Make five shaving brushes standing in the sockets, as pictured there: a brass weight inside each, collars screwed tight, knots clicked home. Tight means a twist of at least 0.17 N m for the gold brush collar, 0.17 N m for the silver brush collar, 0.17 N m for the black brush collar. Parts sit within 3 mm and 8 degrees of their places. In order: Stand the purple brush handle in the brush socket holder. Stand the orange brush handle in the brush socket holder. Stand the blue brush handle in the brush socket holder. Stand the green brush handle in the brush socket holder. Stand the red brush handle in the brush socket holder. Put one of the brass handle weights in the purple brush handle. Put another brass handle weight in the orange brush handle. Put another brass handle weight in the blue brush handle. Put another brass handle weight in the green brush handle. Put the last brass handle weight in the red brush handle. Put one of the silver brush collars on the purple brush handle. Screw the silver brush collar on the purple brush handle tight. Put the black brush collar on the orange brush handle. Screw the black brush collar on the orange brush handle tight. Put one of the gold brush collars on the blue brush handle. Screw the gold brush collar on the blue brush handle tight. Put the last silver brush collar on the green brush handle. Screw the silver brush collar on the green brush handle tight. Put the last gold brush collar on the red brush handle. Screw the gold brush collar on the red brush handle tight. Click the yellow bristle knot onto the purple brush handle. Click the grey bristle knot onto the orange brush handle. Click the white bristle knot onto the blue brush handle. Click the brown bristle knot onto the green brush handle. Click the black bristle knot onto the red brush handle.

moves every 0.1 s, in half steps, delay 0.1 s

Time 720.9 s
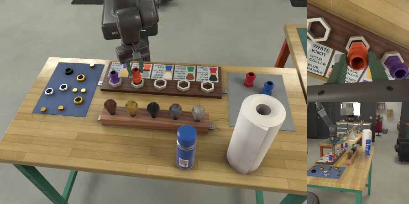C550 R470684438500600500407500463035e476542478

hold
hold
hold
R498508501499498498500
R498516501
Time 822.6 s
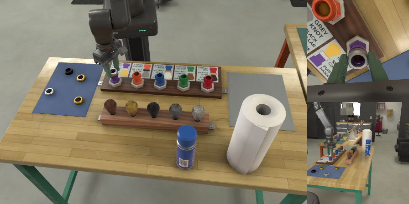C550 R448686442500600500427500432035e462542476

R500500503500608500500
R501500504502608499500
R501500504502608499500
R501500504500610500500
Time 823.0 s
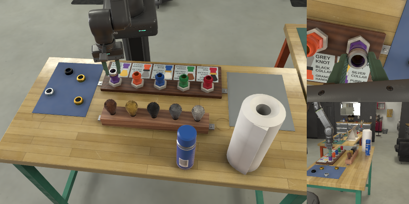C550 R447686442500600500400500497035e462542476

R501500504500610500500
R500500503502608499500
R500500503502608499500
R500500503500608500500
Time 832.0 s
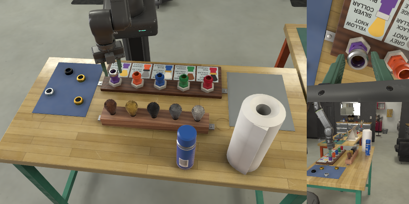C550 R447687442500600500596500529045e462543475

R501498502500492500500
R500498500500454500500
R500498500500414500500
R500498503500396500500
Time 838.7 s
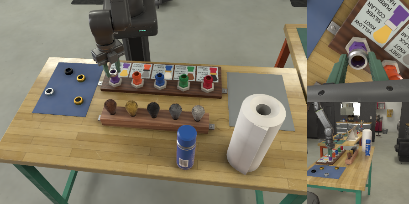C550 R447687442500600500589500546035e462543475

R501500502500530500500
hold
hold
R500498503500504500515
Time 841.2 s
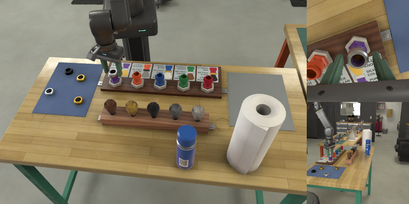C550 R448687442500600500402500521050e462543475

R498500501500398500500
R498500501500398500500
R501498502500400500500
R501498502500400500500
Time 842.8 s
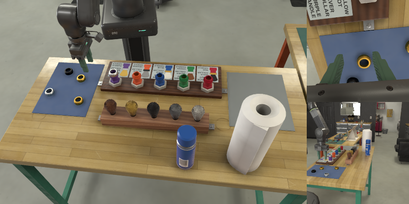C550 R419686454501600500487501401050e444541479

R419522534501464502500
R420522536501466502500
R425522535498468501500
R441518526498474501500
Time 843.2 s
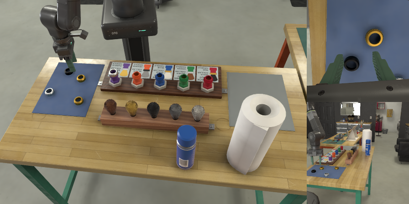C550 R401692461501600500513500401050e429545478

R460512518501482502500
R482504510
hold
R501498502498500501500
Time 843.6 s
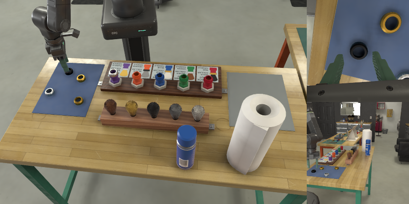C550 R393694464500600501524501403050e421548479

hold
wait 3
R503498500
hold
R503498500
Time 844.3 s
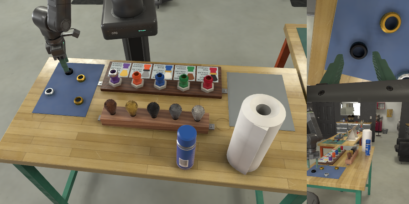C550 R393694464500600500524500403050e421548479

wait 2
R501518502
R503538500
R503538500
R501524502500500500479
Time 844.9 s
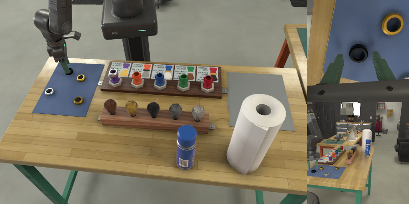C550 R393698464500600500524500403050e420551476

R501512502
hold
R501500502
hold
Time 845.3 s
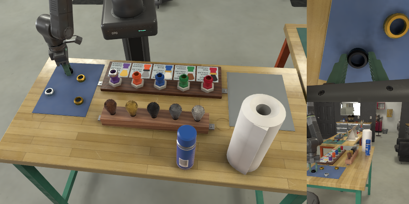C550 R393702464500600500524500403036e418554473

hold
R501500502500500500492
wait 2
R510478499500494500500
R520456496500488500500
R544450487500478500500
R568454479500468500500
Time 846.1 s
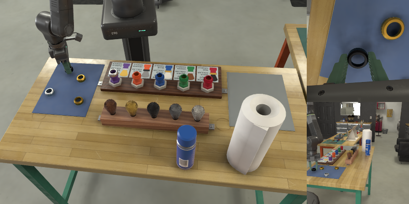C550 R395697463500600500529500404035e421550476

R585460473500464500500
R592466472500464500500
R593470471500464500500
R593470471499462498500
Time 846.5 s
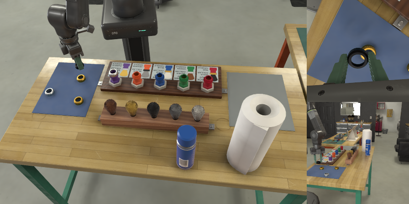C550 R415688457499600500555501417035e442542479

R593472471499462498500
R593472471499462498500
R593476471500462497500
R595484470502464499500
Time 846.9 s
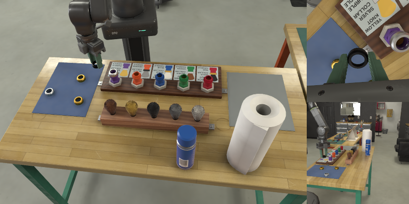C550 R433682451499600500575501434035e453538482

R595492467500464500500
R596498468499462498500
R595502470499462498500
R590504471499466498500
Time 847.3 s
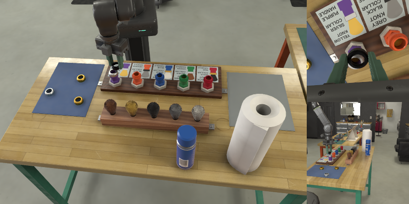C550 R454680444499600500590501457035e466538483

R570506477500472497500
R548506486500480497500
R525502492
R507500499500498500500
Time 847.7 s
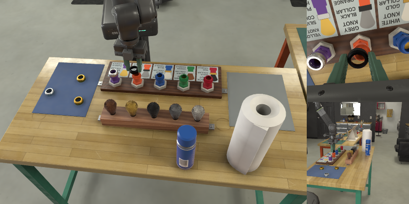C550 R470681439500600500598500478035e475540481

R498498501
hold
R498500501
R498508501
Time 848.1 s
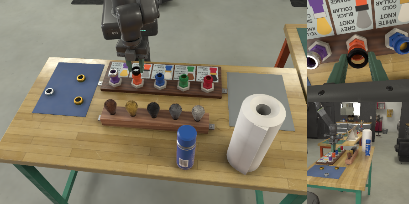C550 R471681439500600500598500479035e475541481

R497516503
R497518503
R498514501500508500500
R500506500500544500500
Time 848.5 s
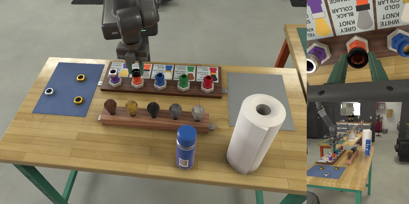C550 R471685439500600500597500477035e476543478

R498504501500582500500
R498504501500600500500
R500504503500604500500
R500504503500606500500
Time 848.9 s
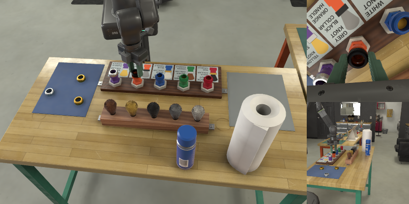C550 R471685439500600500568500426035e476543478

R500504503500606500500
R500504503500604500500
R500504503500604500500
R500504503500606500500
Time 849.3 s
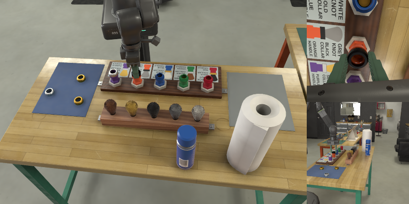C550 R471685438500600500495500400035e476543478

R500504503500606500500
R500504503500604500500
R500504503500604500500
R500504503500606500500
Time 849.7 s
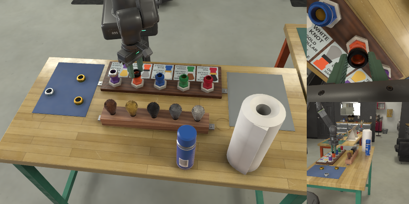C550 R471685438500600500419500441035e476543478

R500504503502606499500
R500504503502604499500
R501504504500604500500
R501504504500606500500
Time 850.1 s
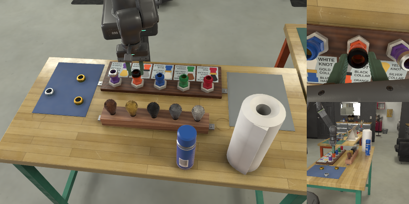C550 R470685438500600500400500506035e476543478

R501504504502606499500
R501504504502604499500
R501504504500604500500
R501504504500606500500
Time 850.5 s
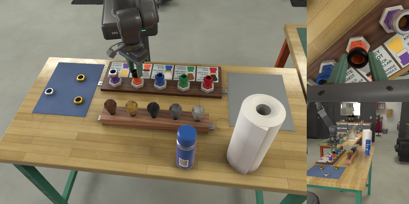C550 R470685438500600500442500582035e476543478

R503504503502606499500
R503504503500606497500
R503504503499604498500
R501504502500604500500
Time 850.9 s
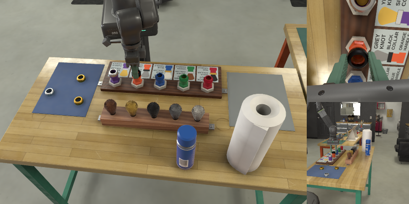C550 R470685439500600500518500598035e476543478

R501504502500606500500
R501504502499606498500
R501504502499598498510
R501504502500560500500
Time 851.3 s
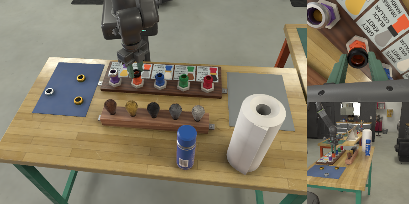C550 R470685439500600500582500558035e476543478

R501504502500522500500
hold
R500498503500492500500
R500498503500454500500
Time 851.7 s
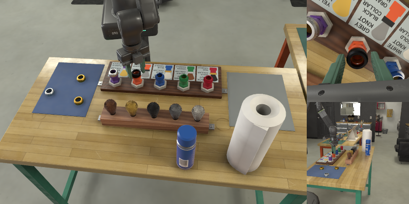C550 R471686439500600500586500552045e476543477

R498498501500414500500
R498498501500396500500
R498498501500392500500
R501498502500392500500
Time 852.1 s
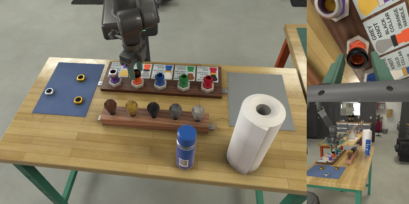C550 R471686439500600500529500596045e476543477

R501498502500392500500
R500498503500392500500
R498500501502392499500
R498500501502392499500
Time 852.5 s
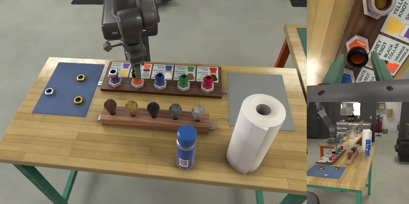C550 R471686439500600500459500591045e476543478

R498498501500392500500
R500498503500392500500
R500498503500394500500
R500500500499394498500
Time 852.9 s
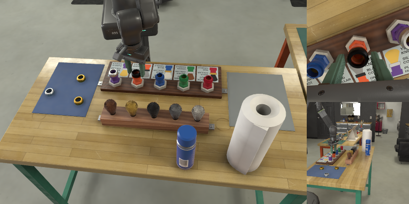C550 R471686439500600500402500522045e476543477

R498500501499392498500
R500498503500392500500
R500498503500392500500
R500498500500392500500
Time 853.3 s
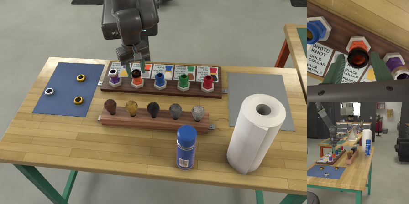C550 R471686439501600500418501443045e476543477

R498498501498392501500
R500498503498392501500
R500500503500392500500
R498500501500392500500
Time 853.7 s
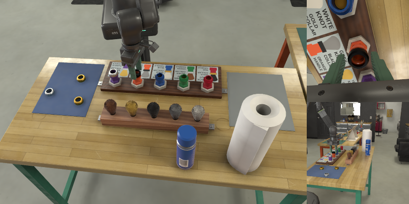C550 R471685439500600500476500403045e476543478

R498498501500394500500
R500498503500394500500
R501498502500392500500
R500498503500392500500
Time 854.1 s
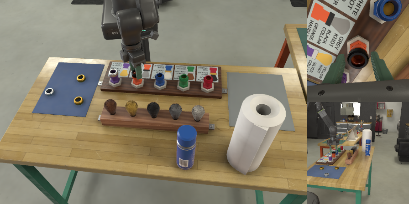C550 R471685439500600500554500416045e476543478

R498498501500392500500
R498500501499392498500
R498500501499400498484
R500498503500436500500
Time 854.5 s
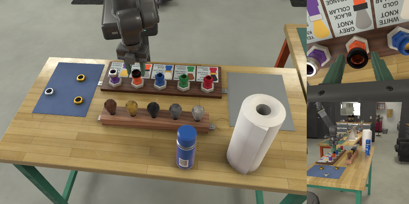C550 R471686439500600500598500483045e476543478

R501498502500472500500
hold
hold
hold
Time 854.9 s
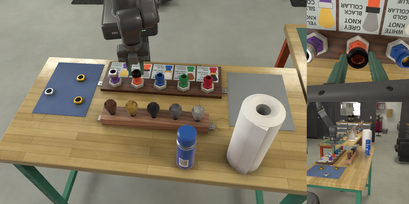C550 R471685439500600500600500504035e476543478

R498500501500500500492
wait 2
R500500503498546501500
R500500503498592501500
R498500501500608500500
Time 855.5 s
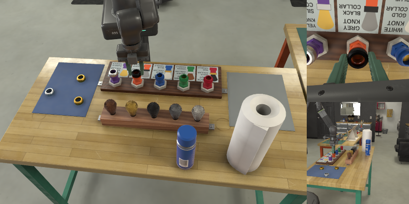C550 R471685439500600500599500490035e476543478

R498500501500608500500
R500500503500608500500
R500500503500608500500
R500500503500608500500
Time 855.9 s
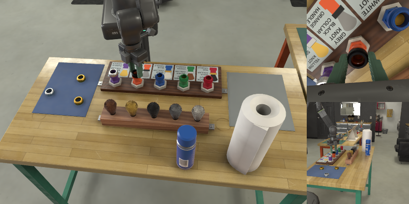C550 R471685438500600500560500420035e476543478

R500500503503610500500
R500500503502610499500
R500500503500608500500
R500500503502608499500
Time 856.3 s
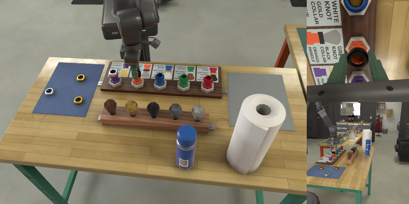C550 R471685438500600499471499404035e476543478

R500500503502608499500
R500500503502608499500
R501500504502608499500
R501500504502610499500
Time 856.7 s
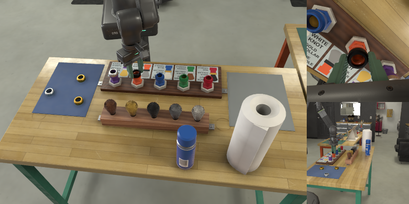C550 R470686438500600500410500456035e476543477

R501500504502610499500
R501500504500608497500
R503500503500608497500
R501500502500608497500
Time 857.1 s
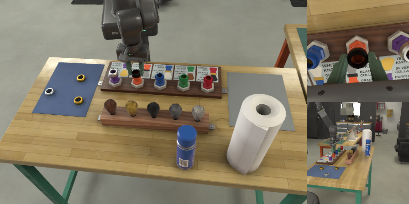C550 R470686439500600500407500537035e476543478

R501500502502608499500
R501500502500610500500
R501500502499608498500
R501500502499608498500
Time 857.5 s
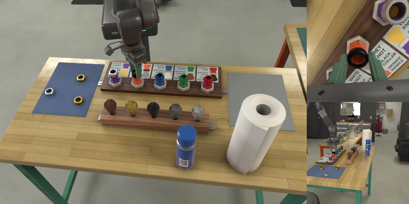C550 R470686439499600501455499589035e476543477

R501500502499608498500
R501500502500608500500
R501500502500608500500
R501500502500608500500
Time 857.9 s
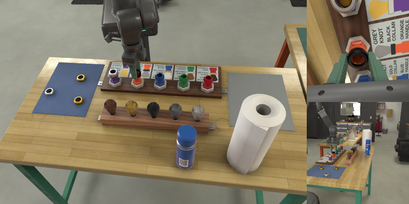C550 R471686439500600500544500590035e476543477

R500500503499602498510
R500500503499564498500
R500500503500522500500
hold
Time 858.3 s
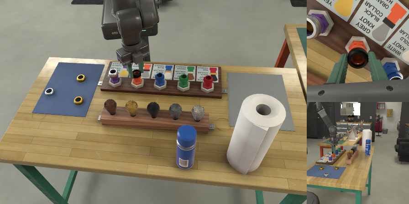C550 R471686439500600500587500549045e476543477

R500498500500492500500
R500498500500454500500
R498498501500412500500
R500500503500396500500
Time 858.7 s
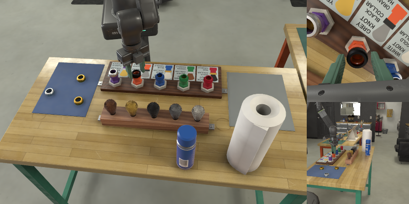C550 R471686438500600500579500562045e476543477

R500500503500394500500
R500498503500392500500
R498498501500392500500
R498498501500392500500
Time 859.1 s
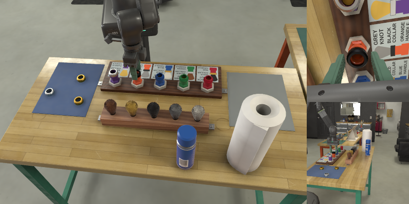C550 R471686439500600500499500600045e476543477

R498500501500392500500
R500500503500392500500
R500498503500392500500
R501498502500392500500
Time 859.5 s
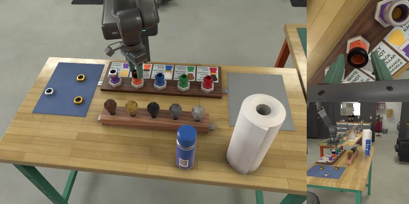C550 R471686439500600500433500574045e476543477

R498498501500392500500
R498500501500392500500
R498500501500394500500
R501498502500394500500
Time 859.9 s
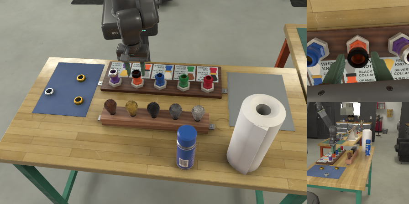C550 R471686439500600500400500501045e476543477

R500498503500392500500
R500498503500392500500
R498500501500392500500
R500498500500392500500
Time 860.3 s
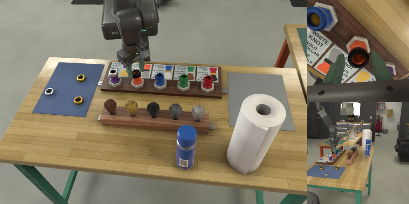C550 R471686439500600500439500421045e476543477

R498498501500392500500
R500498503500392500500
R500500503500392500500
R500500500500392500500
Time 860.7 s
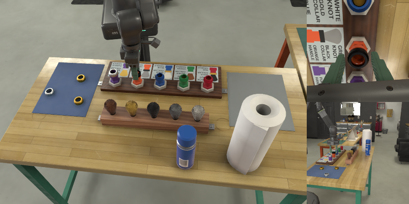C550 R471686439500600501506501400045e476543477

R498498501499392498500
R500498503499392498500
R500498503498394501500
R498500501498394501500
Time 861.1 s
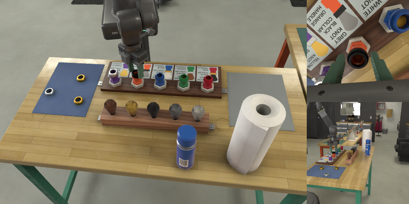C550 R471686439500600500584500445045e476543477

R498500501500400500484
R498498501500434500500
R501498502500472500500
hold
